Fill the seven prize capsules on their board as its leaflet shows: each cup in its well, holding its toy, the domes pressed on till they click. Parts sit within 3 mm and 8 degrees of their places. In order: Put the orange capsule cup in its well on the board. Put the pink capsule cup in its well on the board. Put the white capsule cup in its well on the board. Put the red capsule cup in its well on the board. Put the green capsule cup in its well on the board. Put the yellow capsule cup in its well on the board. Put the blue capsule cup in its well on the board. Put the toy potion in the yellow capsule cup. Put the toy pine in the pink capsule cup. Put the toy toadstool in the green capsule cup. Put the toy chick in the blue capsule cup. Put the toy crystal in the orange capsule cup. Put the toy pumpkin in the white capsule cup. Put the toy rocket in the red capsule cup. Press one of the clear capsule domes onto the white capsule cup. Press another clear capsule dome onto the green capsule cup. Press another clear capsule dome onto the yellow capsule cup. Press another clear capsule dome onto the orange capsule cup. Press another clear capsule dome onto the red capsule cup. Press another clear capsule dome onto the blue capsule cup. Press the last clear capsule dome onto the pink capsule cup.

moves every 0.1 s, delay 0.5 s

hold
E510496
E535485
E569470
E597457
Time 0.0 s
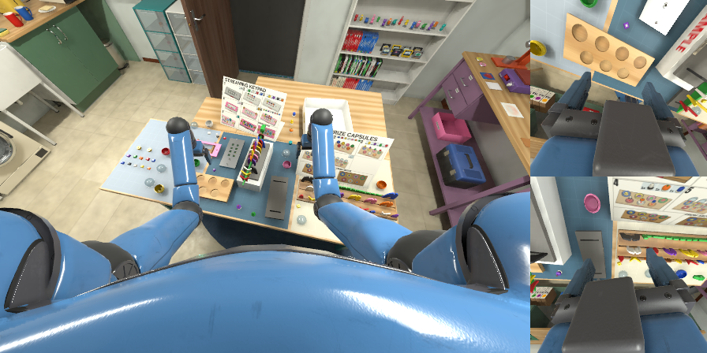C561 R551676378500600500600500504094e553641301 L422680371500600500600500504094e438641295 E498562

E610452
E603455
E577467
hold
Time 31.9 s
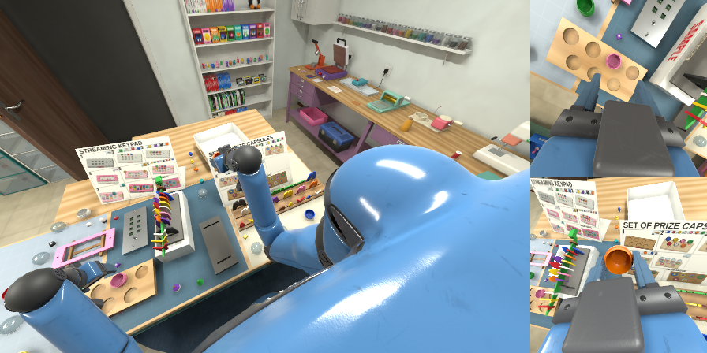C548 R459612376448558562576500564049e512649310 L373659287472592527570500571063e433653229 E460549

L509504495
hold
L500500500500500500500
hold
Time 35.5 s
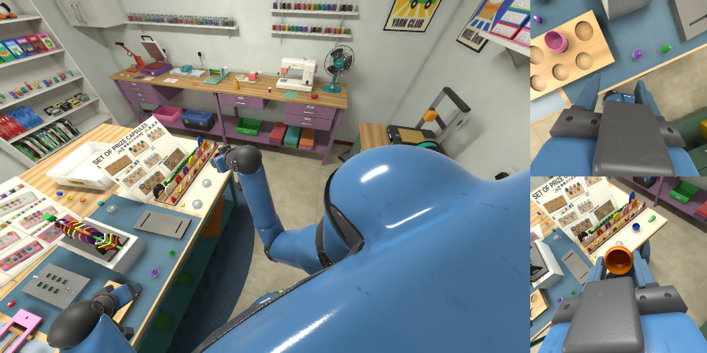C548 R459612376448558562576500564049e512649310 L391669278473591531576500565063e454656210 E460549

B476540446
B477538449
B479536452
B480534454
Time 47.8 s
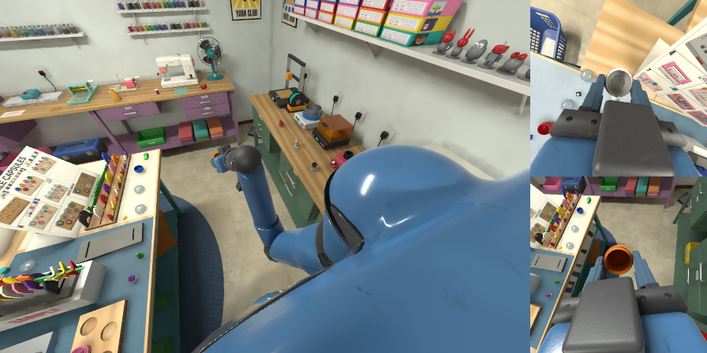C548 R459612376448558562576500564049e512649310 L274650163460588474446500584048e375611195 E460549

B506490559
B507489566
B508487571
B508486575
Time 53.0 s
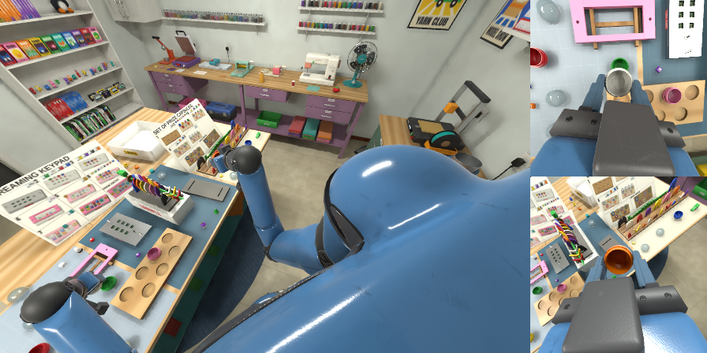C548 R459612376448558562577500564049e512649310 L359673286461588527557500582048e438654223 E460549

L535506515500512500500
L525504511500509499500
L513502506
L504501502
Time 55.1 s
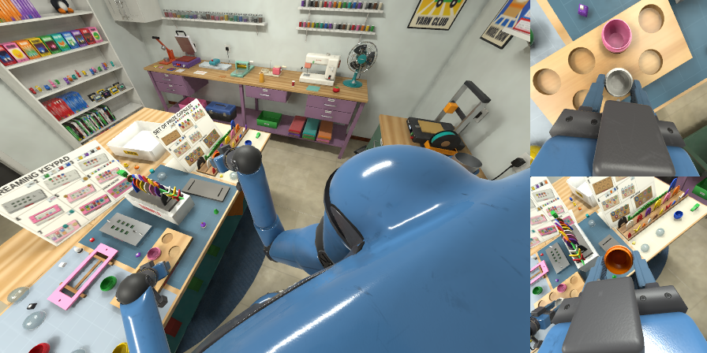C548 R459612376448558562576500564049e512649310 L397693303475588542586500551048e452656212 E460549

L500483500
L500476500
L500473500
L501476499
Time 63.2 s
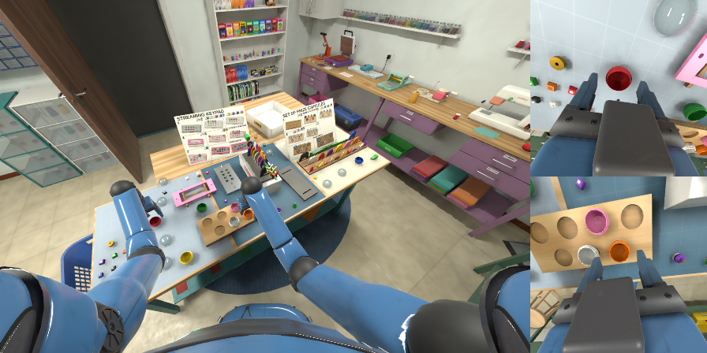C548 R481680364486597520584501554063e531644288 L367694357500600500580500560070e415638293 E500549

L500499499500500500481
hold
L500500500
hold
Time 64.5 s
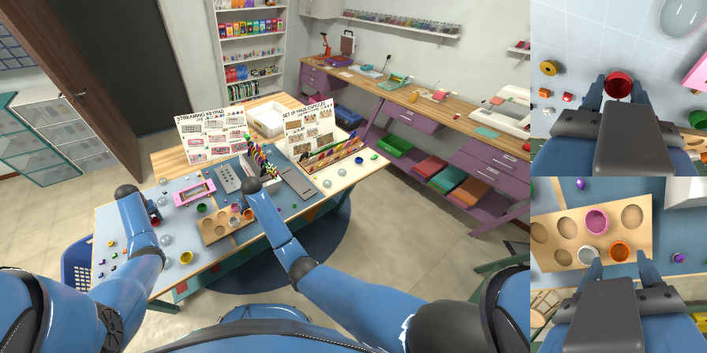C548 R481680364486597520584501554063e531644288 L367699357500600500580500560049e415638293 E500549

L500488500
L500496500
hold
hold
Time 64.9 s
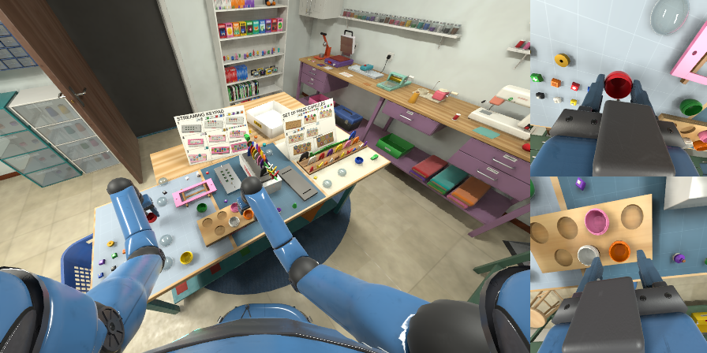C548 R481680364486597520584501554063e531644288 L367687357500600500580500560049e414638293 E500549

R512498496501502500500 L513500498500502501500
R525496491502503501500 L526500496501505501500
R537495487502505502500 L539500494502507501500
R545493485502506502500 L548499493502508501500
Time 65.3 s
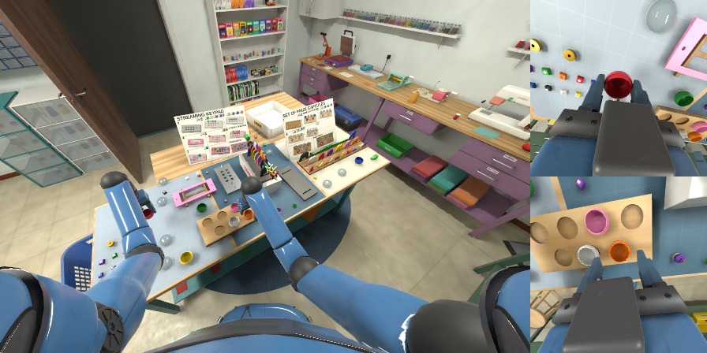C548 R481680364486597520584501554063e531644288 L367680357500600500580500560049e414637294 E500549

R549493483503507501500 L553500493503509502500
R550493483503508501500 L553501493505510503500
R550493483503510501500 L553502493505511502500
R550493483503510501500 L552501493504512501500
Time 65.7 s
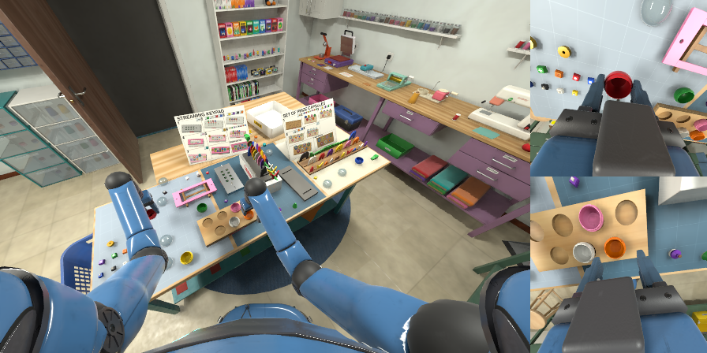C548 R486679362486597522585500552063e534647284 L373680356499600500582500557049e418640292 E500549

R551493483503511500500 L553501493503513501500
R551493483503512500500 L553501493502513500500
R551493483503512500500 L553501493502513500500
R552493483503513500500 L553501493501514500500
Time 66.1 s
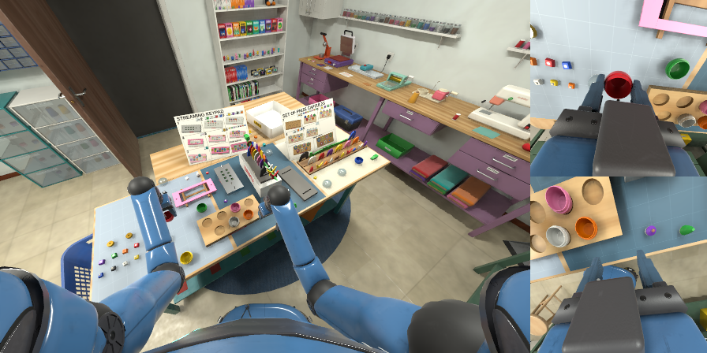C548 R506676356486595528590501543063e544653273 L394680353496600506589501545049e430648282 E500549

R550494484502513500500 L552501493501514499500
R546494485502513500500 L548501493501514499500
R537495489502511499500 L538501495500511500500
R526497492502509499500 L527500497500508500500
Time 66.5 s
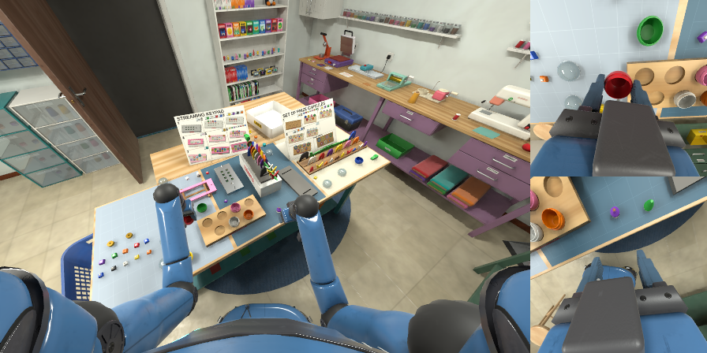C548 R529673348490593534596501528063e552656260 L418681350496599512596501527049e441653272 E500549

R514499496 L514500498500505499500
hold
hold
L500500501
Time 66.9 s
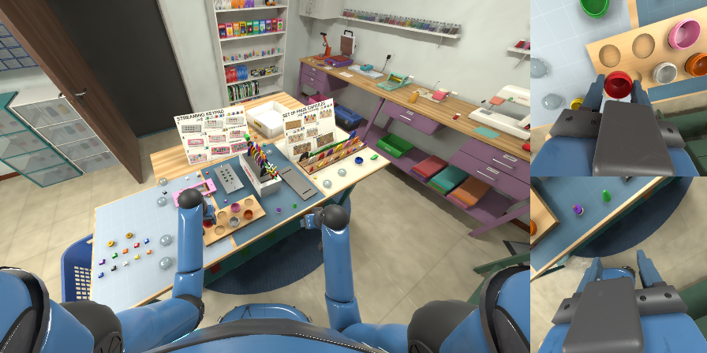C548 R550670341496592539600501509063e555656249 L440681347498599515600501506049e446655265 E500549

L500501500499500500500
L500508499496499500500
L500516499493499500500
L500520499492500500500
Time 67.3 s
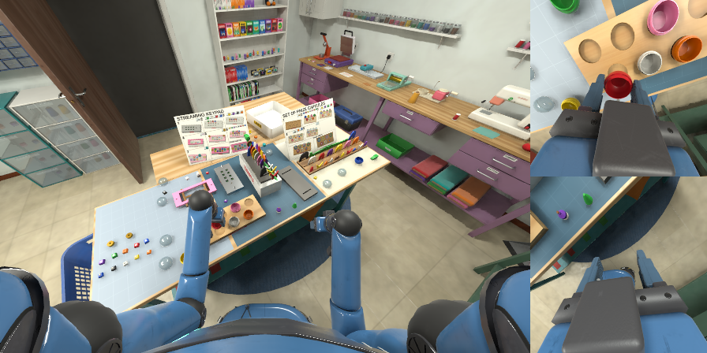C548 R558669339499591541600500501063e555656246 L448681346500599515600501498049e447655264 E500549

L500521499491500499500
L500519499494500499500
L500515500497500500500
L500510499
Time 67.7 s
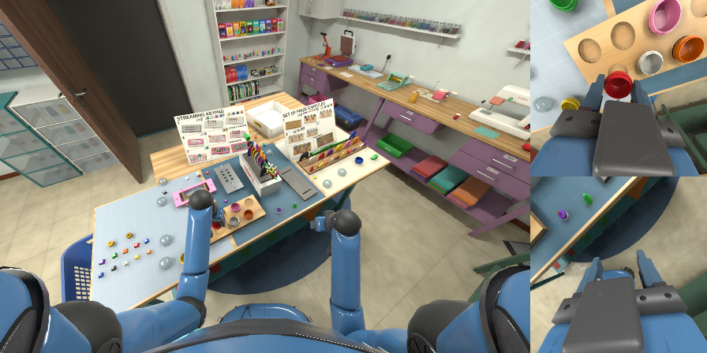C548 R557669339499591541600500501063e555656246 L448683346500599512600500499049e447655265 E500549

L500507499500500500514
hold
hold
L500500501
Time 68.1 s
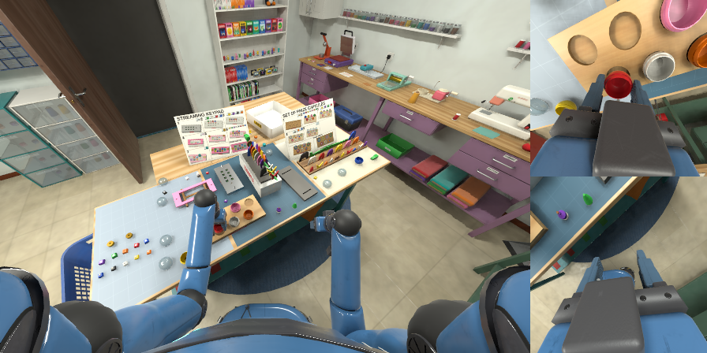C548 R558669339499591541600500501063e555656246 L448692346501600500600499499049e447654268 E500549

hold
hold
L500498500
L500491500
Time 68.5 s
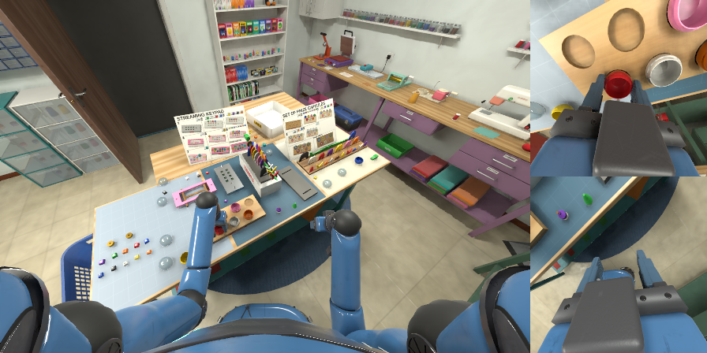C548 R557669339499591541600500501063e555656246 L448695346500600499600500499049e447654268 E500549

L500482500501500500500
L500476501505500500500
L500473502508500500500
L500475501508500500500
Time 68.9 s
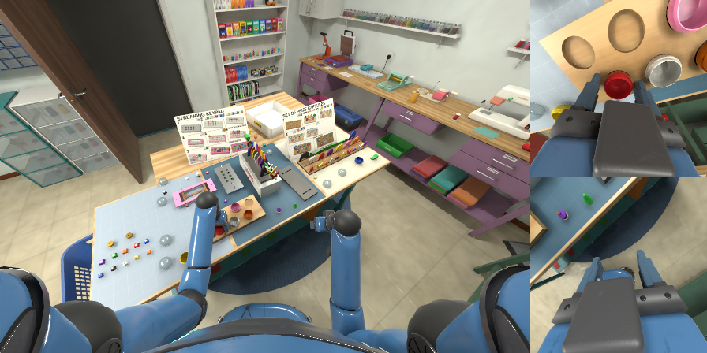C548 R557669339499591541600500501063e555656246 L448696346501600499600499499063e447654268 E500549

L500480501507499500500
L500489501504499500500
hold
hold
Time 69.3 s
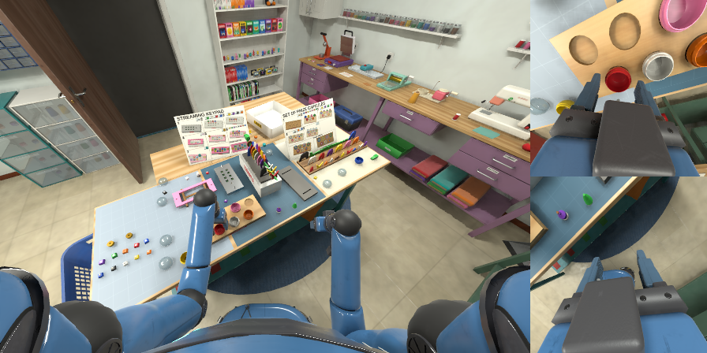C548 R557669339499591541600500501063e555656246 L448689346501600503600500499063e447654268 E500549

hold
L492499509502498500503
L483499519502496500506
L474499528500494500500
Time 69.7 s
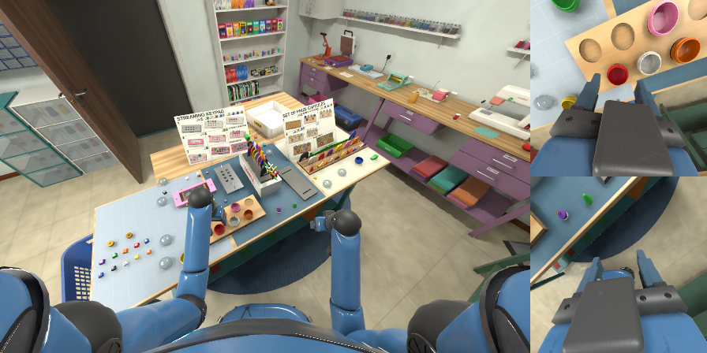C548 R557669339499591541600500501063e555656246 L448680347500599513600500500063e447655266 E500549

L468499534497492500510
L465499537495492500500
L465500537494493500500
L467504535493493500500
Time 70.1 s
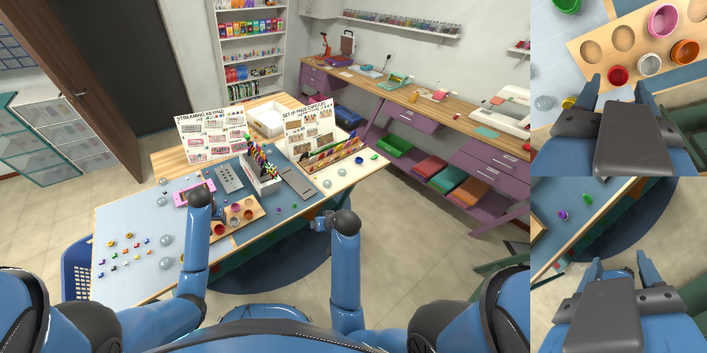C548 R557669339499591541600500501063e555656246 L447680348500599514600500501063e447654267 E500549

L470509532494494499500
L479513522496496499500
L489515511498498500500
L496510503
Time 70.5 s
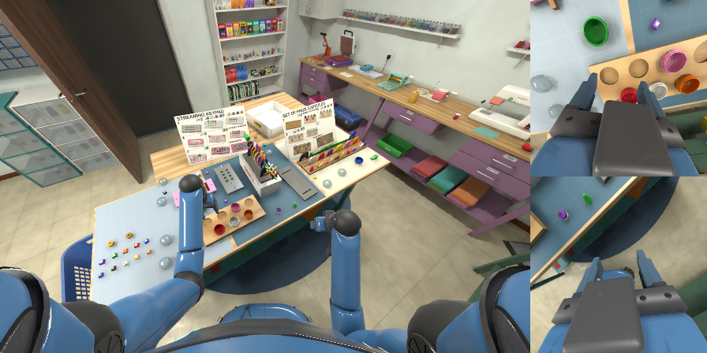C548 R558669339499591541600500501063e555656246 L434680362499599510599500511073e443650282 E500549

hold
L501500500
L501500500
L500501500500500500494
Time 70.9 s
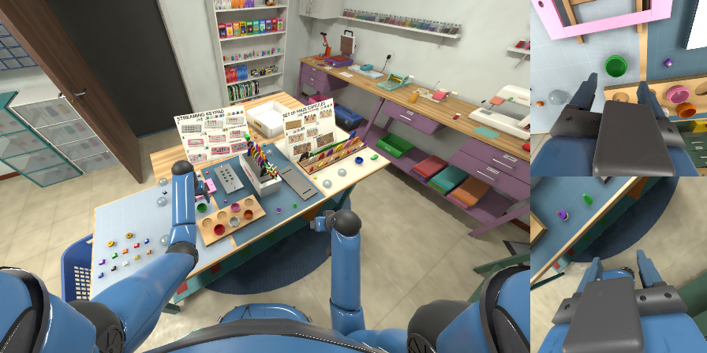C548 R558669339499591541600500501063e555656246 L421684375500600501598499520073e437641298 E500549

L499510500
L499518500500499500493
L500520499
L500519500
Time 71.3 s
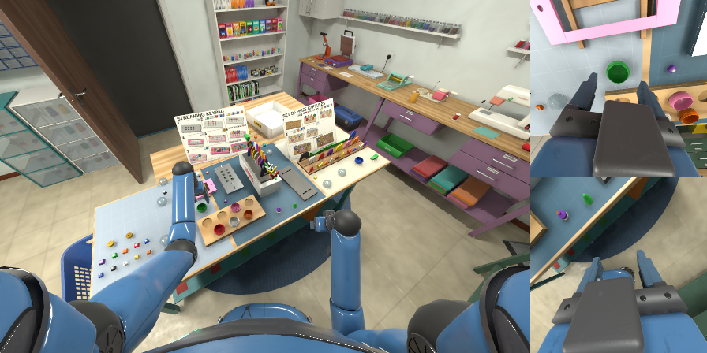C548 R557669339499591541600500501063e555656246 L420686377500600500598500520073e436640299 E500549

L500517500
L500515500
L500509500
hold
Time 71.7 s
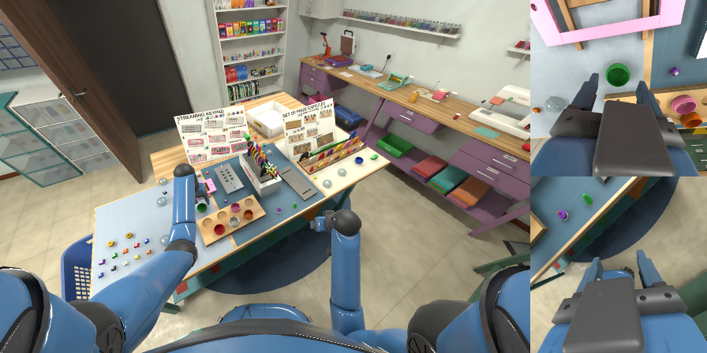C548 R558669339499591541600500501063e555656246 L420691377500600500598500521066e437641299 E500549

hold
L500499499500500500481
hold
hold
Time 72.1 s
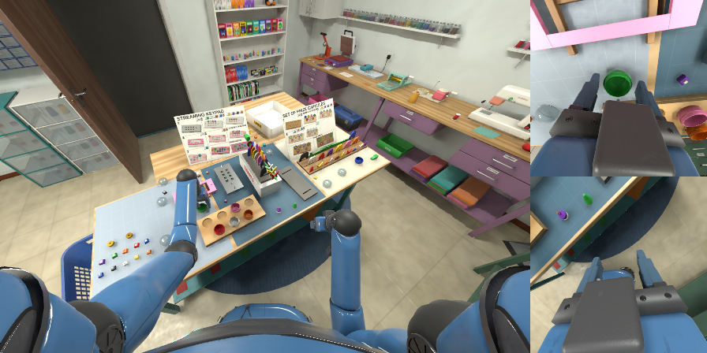C548 R557669339499591541600500501063e555656246 L420698377500600500598500521066e437641298 E500549

L500500500
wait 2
L500498500
L500491500
L500481500
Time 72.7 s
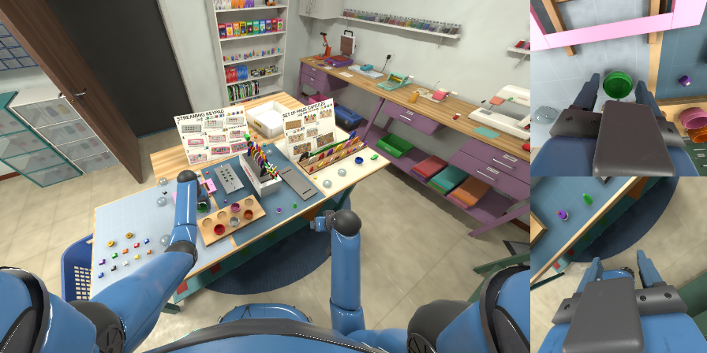C548 R557669339499591541600500501063e555656246 L420699377500600500598500521062e437641298 E500549

L500469500
L500462500
L500467500
L500477500
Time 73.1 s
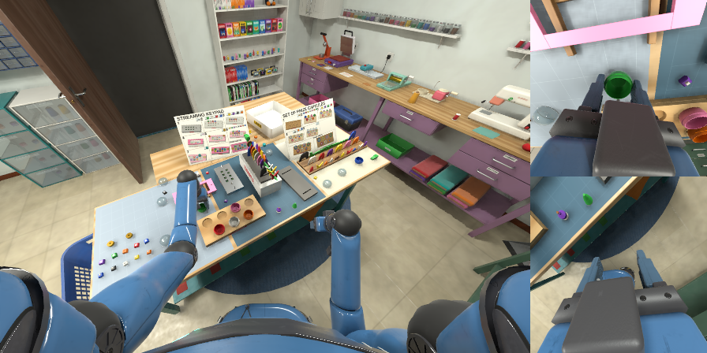C548 R557669339499591541600500501063e555656246 L420699377500600500598500521049e437641298 E500549

L500488499
hold
L500500500
hold
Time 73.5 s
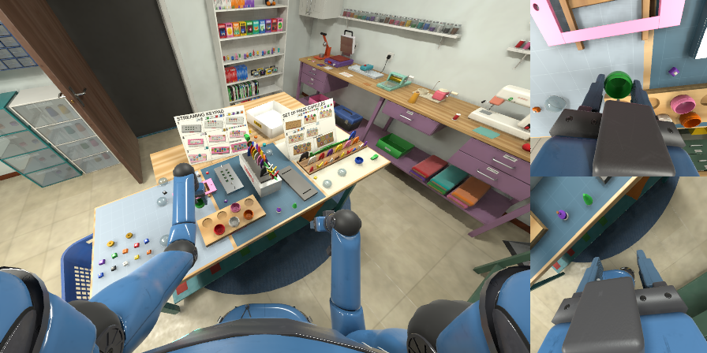C548 R557669339499591541600500501063e555656246 L420687377500600500598500521049e436641299 E500549

L502500500500501500500
L511500501500505500500
L521500503500510500500
L530500504500514500500
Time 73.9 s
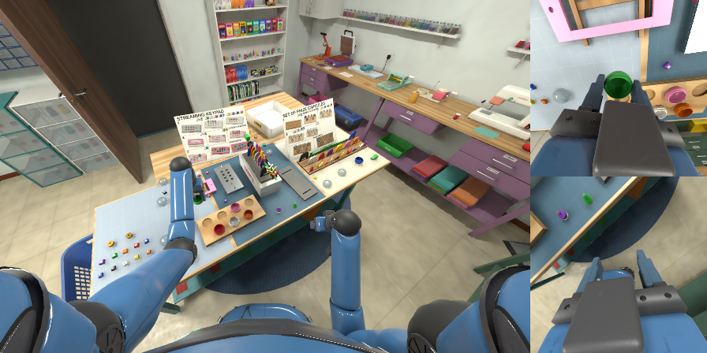C548 R557669339499591541600500501063e555656246 L420680376500600500598500521049e436640300 E500549

L535500504500517500500
L538500504500518500500
L537500504500517500500
L537500504500517500500
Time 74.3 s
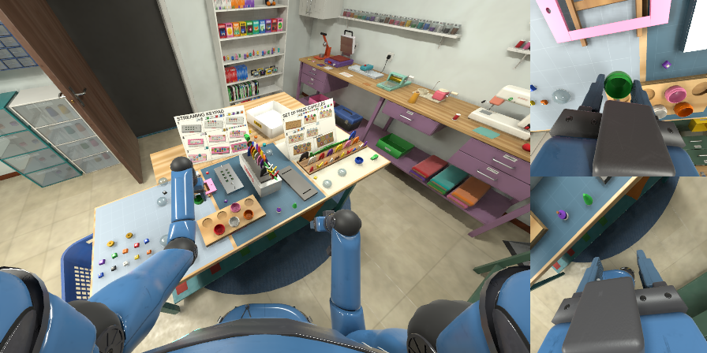C548 R558669339500591541600500501063e555656246 L422680377500600500598500518049e437640300 E500549

L537501505500518500500
L537501505500518499500
L537500505500517499500
L537500504500517500500
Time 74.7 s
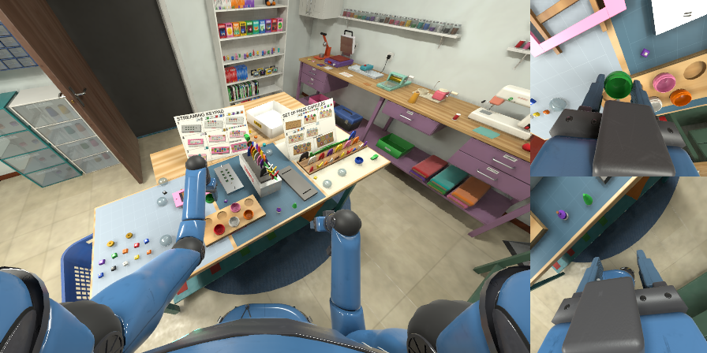C548 R557669339500591541600500501063e555656246 L436680379500600500600500494049e443640301 E500549

L538500504500517500500
L538500505500517500500
L537499505500517500500
L531500503500514499500
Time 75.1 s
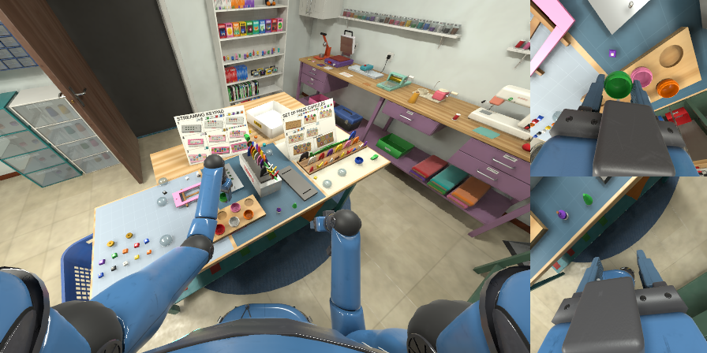C548 R557669339500591541600500501063e555656246 L453681381500600500594500467049e449639303 E500549

L522500503500510499500
L511500501500505500500
L503499500
hold
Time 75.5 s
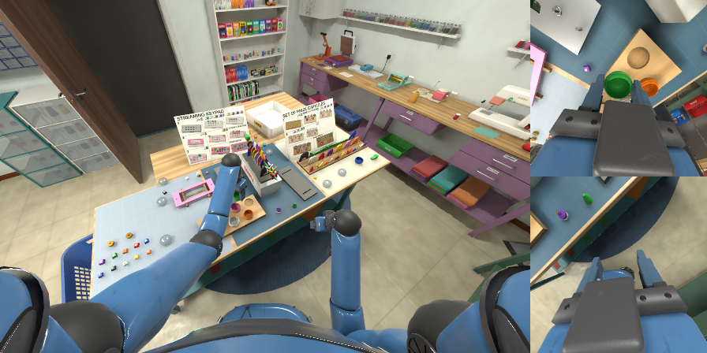C548 R557669339500591541600500501063e555656246 L469681383499600500583500444049e457636305 E500549

hold
L500500500
hold
L500504500
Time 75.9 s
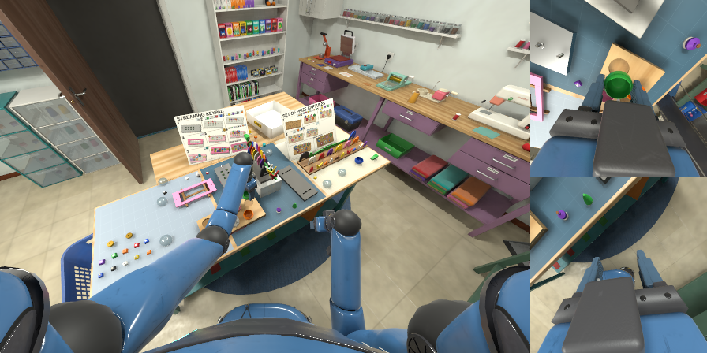C548 R557669339499591541600500501063e555656246 L479681384500600499573500431049e461634307 E500549

L500511500
L500518500501501499500
L500522500
L500521500
L500517500
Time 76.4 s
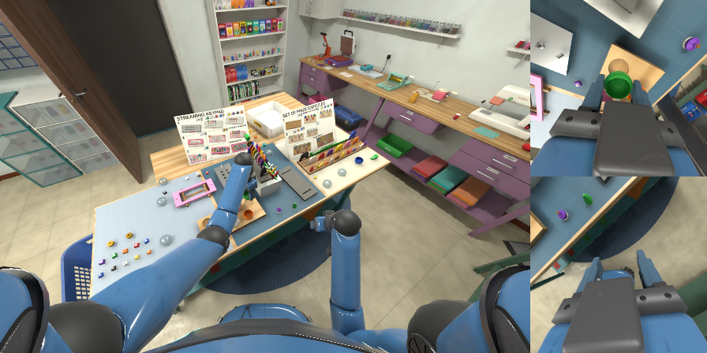C548 R557669339499591541600500501063e555656246 L479681384500600500573500432049e461634307 E500549

L500513500
L500509500
L500506499500500500514
hold
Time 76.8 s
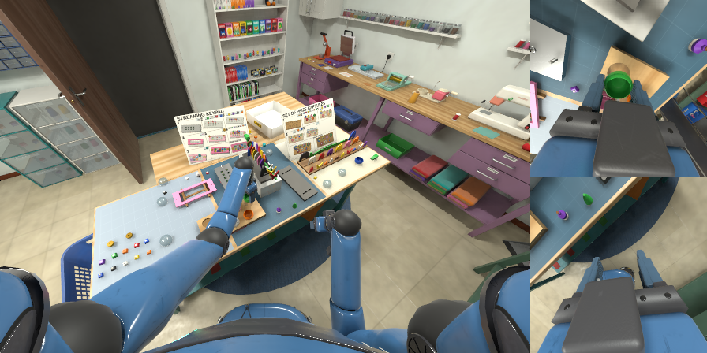C548 R557669339499591541600500501063e555656246 L480688384500600500572500431049e461635306 E500549

L500500500
hold
hold
hold
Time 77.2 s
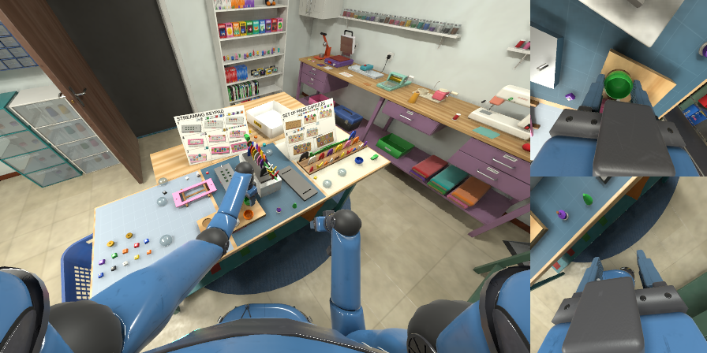C548 R557669339499591541600500501063e555656246 L479695384501600500572500431049e461635306 E500549

L500495500
L500487500
L500479500
L500473499
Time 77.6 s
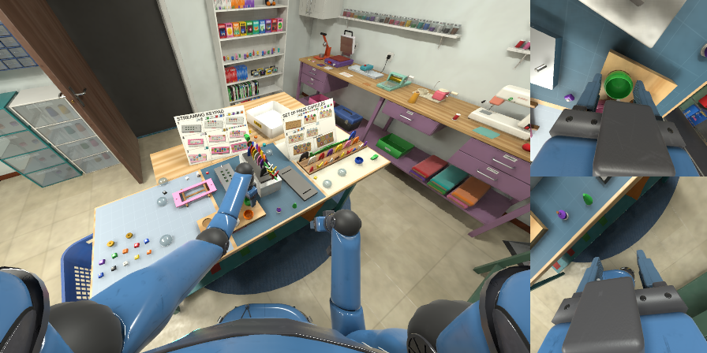C548 R557669339499591541600500501063e555656246 L480695384501600500572500431059e461635306 E500549

L500473499
L500477500
L500485500
L500493500
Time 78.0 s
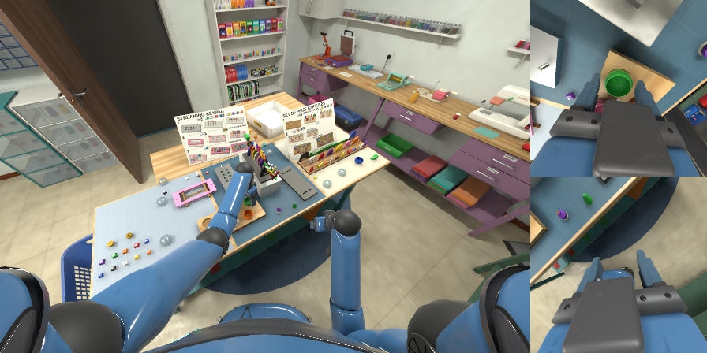C548 R557669339499591541600500501063e555656246 L480693384501600500572500431063e461635306 E500549

hold
hold
hold
L492500491500495500500
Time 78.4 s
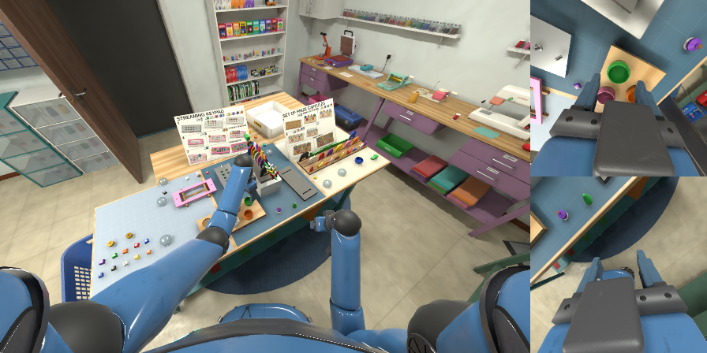C548 R557669339499591541600500501063e555656246 L480682384501600501572500431063e461634307 E500549

L483500481501489500503
L476500473501485500500
L473499470502483499504
L472499470503482499500
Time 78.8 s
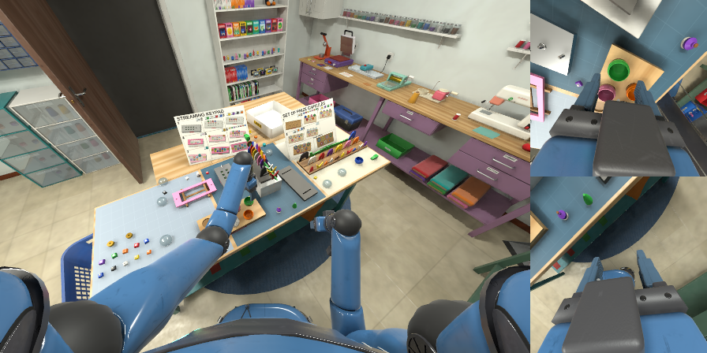C548 R557669339499591541600500501063e555656246 L480680384501600500572500431063e461634307 E500549

L473499471504482499503
L474500473505483499500
L474500473505483499500
L474500473504482498500
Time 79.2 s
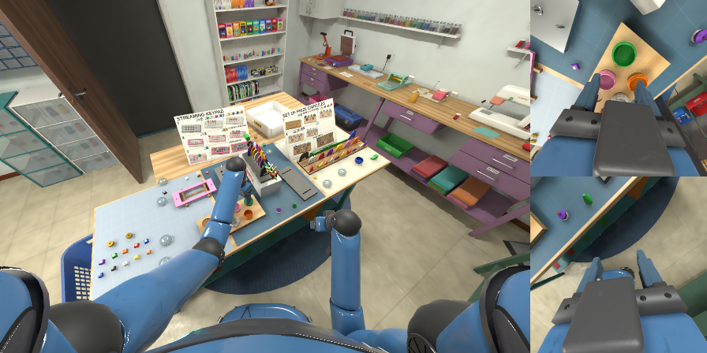C548 R557669339499591541600500501063e555656246 L472680376501600502583501445063e457640300 E500549

L474499473504482498500
L475499473503482499500
L475500473502482499504
L475500474502482499500
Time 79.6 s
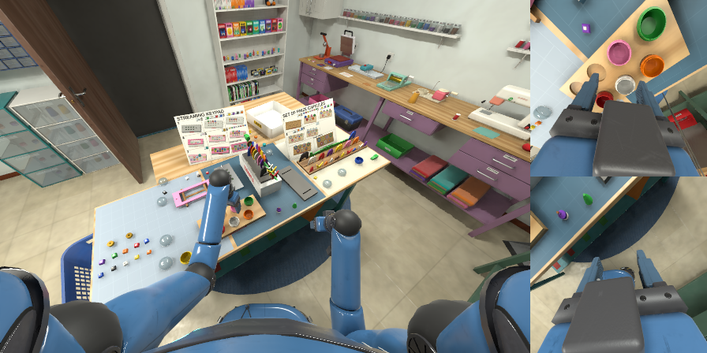C548 R557669339499591541600500501063e555656246 L460680363501600510595502469069e452649285 E500549

L476499475502482498505
L477499475501482498500
L477500475501482499500
L477500475501481499500
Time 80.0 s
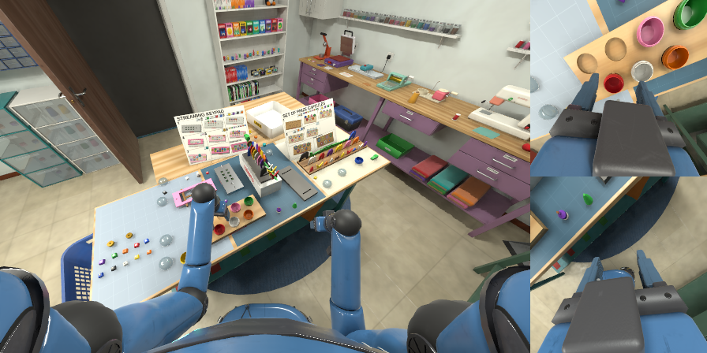C548 R558669339499591541600500501063e555656246 L449679351500599516600500496069e448654271 E500549

L478500476500481498500
L479500477500482498500
L479500477500482499500
L479502477499482499500
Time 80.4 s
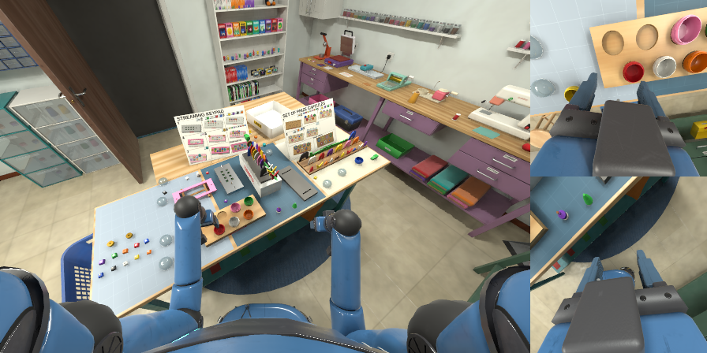C548 R557669339499591541600500501063e555656246 L438679340499598518597497524074e446656259 E500549

L480504478499482498500
L481506479498482498500
L482509480497482498500
L487513484495485498500
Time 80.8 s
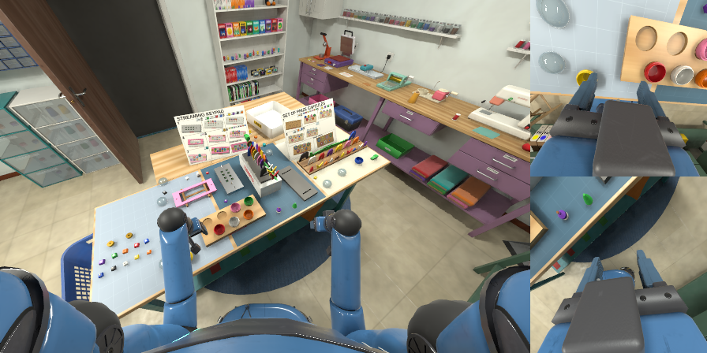C548 R557669339499591541600500501063e555656246 L428679329496598519586494550074e447656249 E500549

L493516490495490498500
L497510495497495499500
L499503498
hold
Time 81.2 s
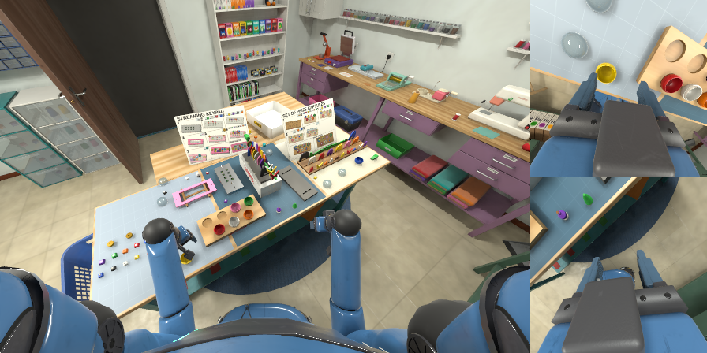C548 R557669339499591541600500501063e555656246 L420681320495599515569493572074e449656243 E500549

L500500500500500500500
L500501500499500499493
L502509500495500498500
L503518499492501496500
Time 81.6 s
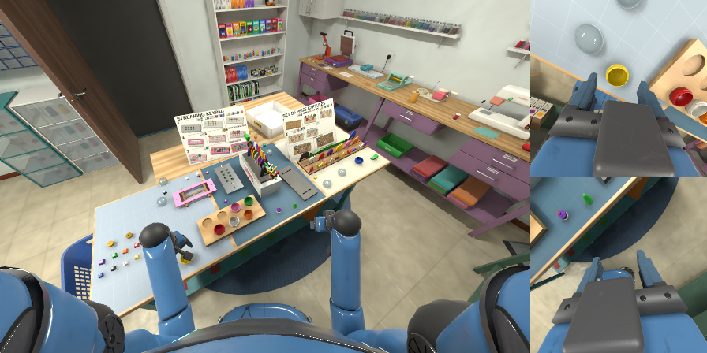C548 R558669339499591541600500501063e555656246 L417686316495599509558495581074e451656242 E500549

L503521499494501497500
L502519500497501498500
L501517499
L500514499
L500508499
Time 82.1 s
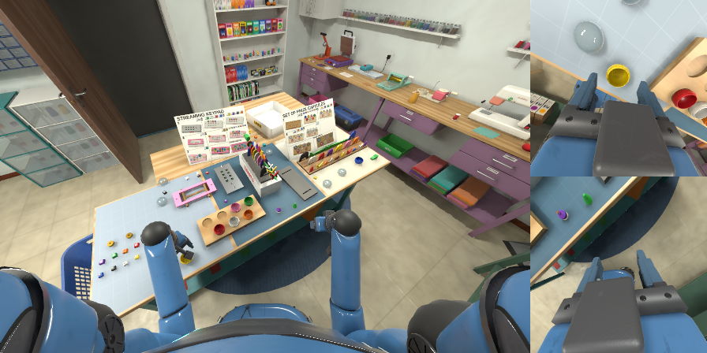C548 R557669339499591541600500501063e555656246 L417689316498600504558498581067e450656244 E500549

hold
L500500501
L500500501500500500480
hold
